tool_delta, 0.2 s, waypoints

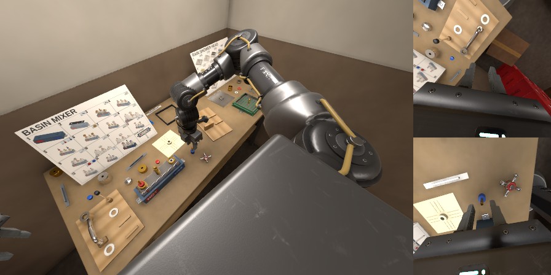R -74 571 394, 0 100 0, 76 0 -65, 35. L -456 411 -2, -1 100 0, -25 0 -97, 31. Base. Camera 644, 0 79 61, 100 0 0

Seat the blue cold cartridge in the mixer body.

R499500521 L500500500 B500500500
